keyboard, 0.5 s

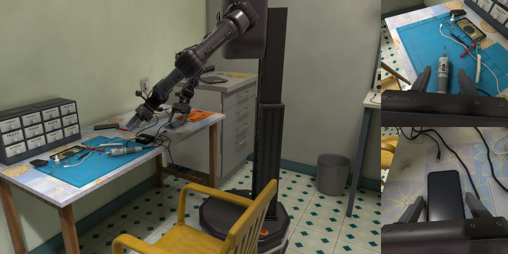R -101 579 1759, -36 71 -61, -86 0 51, 83. L -298 467 1351, -70 65 -30, -38 1 93, 52. Base. Camera 603, -1 33 94, 100 2 0

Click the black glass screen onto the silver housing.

R> r6 x4
